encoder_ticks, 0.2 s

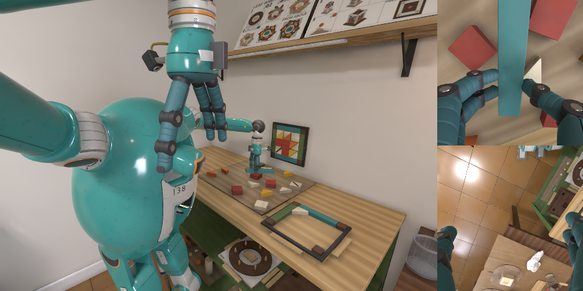R joints 123 85 -71 112 128 -109 -28, 327 -250 451, 0 0 -100, 0 100 0, 126, tips 0 -75 146, 12 74 147, -12 74 147. L joints -22 72 27 112 -101 92 -56, 241 536 88, -2 -4 -100, 46 -89 2, 25, tips 0 22 145, 12 -20 147, -12 -20 147. Torso joints 480. Base. Camera 472 -506 534, -38 88 -28, 92 39 0
3446,3010,1239,3320,3500,811,1726,126,0,-75,146,12,74,147,-12,74,147,1795,2870,2353,3320,894,3098,1416,25,0,22,145,12,-20,147,-12,-20,147,480,0,0,2048

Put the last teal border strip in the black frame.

3441,3008,1236,3319,3498,814,1723,126,0,-75,146,12,74,147,-12,74,147,1941,2908,2199,3347,909,3092,1433,10,0,12,142,12,-13,145,-12,-13,145,482,0,0,2048
